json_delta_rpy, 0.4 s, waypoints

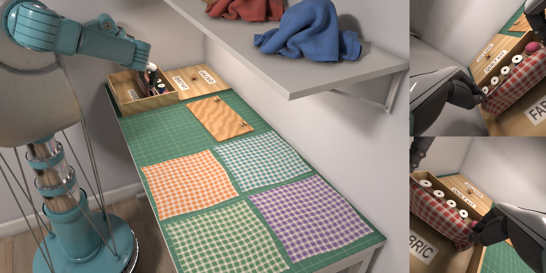R 502 23 893, 4 9 -100, 94 -35 1, 0, tips 15 37 125, 20 51 126, 5 48 126. L 573 206 928, 4 9 -99, -93 36 0, 0, tips 14 -43 123, 22 -47 125, 6 -45 124. Base. Camera -248 -1106 1587, 55 59 -59, 71 -71 -4

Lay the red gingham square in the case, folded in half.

{"right": {"position": {"x": -35.3, "y": 10.4, "z": -30.1}, "rotation": {"roll": 0.4, "pitch": 0.7, "yaw": 0.0}, "thumb": {"thumb_x": 0.9, "thumb_y": 17.8, "thumb_z": -5.6}, "index": {"index_x": -0.8, "index_y": -11.9, "index_z": -3.9}, "middle": {"middle_x": 0.2, "middle_y": -6.2, "middle_z": -3.1}}, "left": {"position": {"x": -48.6, "y": 16.2, "z": -43.2}, "rotation": {"roll": 0.0, "pitch": 1.0, "yaw": 0.0}, "grip": 0.01, "thumb": {"thumb_x": 5.5, "thumb_y": -29.5, "thumb_z": -16.2}, "index": {"index_x": -3.4, "index_y": 21.0, "index_z": -11.4}, "middle": {"middle_x": -0.8, "middle_y": 8.6, "middle_z": -5.4}}}
